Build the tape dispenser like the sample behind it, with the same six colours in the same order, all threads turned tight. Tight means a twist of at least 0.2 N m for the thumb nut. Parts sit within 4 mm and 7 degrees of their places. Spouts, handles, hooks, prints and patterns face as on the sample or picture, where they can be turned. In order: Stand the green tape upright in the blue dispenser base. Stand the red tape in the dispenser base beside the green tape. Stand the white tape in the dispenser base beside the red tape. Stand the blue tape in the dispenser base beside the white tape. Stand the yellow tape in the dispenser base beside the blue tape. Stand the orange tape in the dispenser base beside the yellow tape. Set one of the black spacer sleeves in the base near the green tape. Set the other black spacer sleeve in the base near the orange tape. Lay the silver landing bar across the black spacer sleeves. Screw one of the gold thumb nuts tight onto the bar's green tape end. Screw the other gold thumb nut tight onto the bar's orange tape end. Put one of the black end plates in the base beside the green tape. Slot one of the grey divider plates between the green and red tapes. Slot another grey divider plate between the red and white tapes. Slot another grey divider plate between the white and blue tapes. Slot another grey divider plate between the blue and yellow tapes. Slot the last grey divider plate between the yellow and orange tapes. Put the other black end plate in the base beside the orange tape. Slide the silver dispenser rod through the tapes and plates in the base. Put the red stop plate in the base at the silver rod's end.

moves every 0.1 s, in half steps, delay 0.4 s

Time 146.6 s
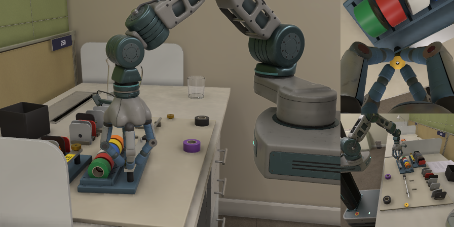C516 R473595487500600500599500513022t500480656i521500656m500521656r480500657e526491517

R500500500500610500500
R500498500500610500500
R502498499500610500500e504504500
R502498499500612500500
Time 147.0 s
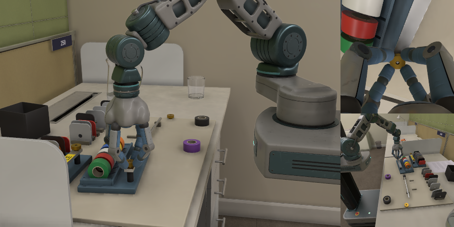C516 R473595487500600500581500441022t500480656i521500656m500521656r480500657e527492517

R502498499499612498500
R500498500499610498500e501506502
R500498500500610500500
R502498499500610500500
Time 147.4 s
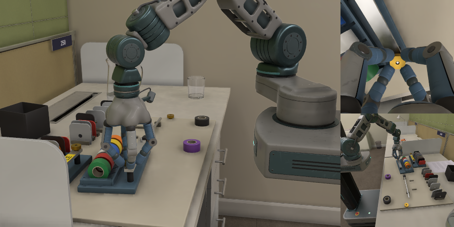C516 R473596487500600500514500401022t500480656i521500656m500520656r480500657e527492517

R500498500500610500500e503502501
R500498500500610500500
R500498500500612500500e505506502
R499498498500612500500
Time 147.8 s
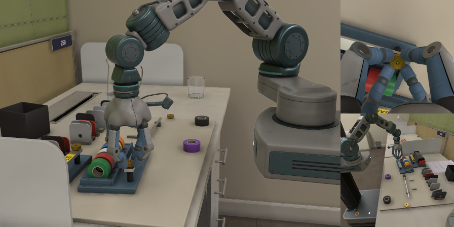C516 R473596487500600500438500422022t500480656i521500656m500520656r480500657e527493517

R499498498498612501500
R500498500498610501500e503504503
R500498500500610500500
R500498500500612500500
